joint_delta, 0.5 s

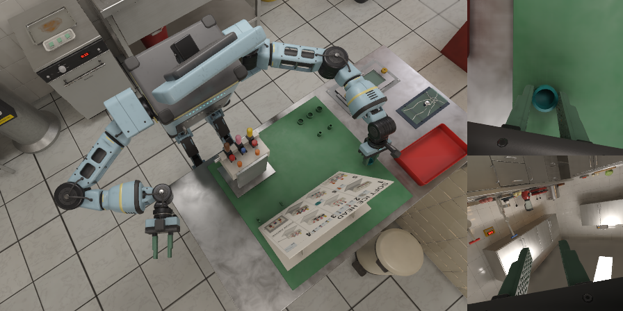R joints 80 74 -80 137 -21 -92 -82, 499 -409 176, 87 -49 -1, 49 87 0, 37. L joints 108 54 -94 63 91 -66 -1, 635 473 27, 27 -5 -96, -18 -98 0, 31. Torso joints 439. Base. Camera 709 -186 1180, -34 16 -93, 56 83 -6

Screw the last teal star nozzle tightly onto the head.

R498440494506476523472515 L559505487569499456541469 B500500500
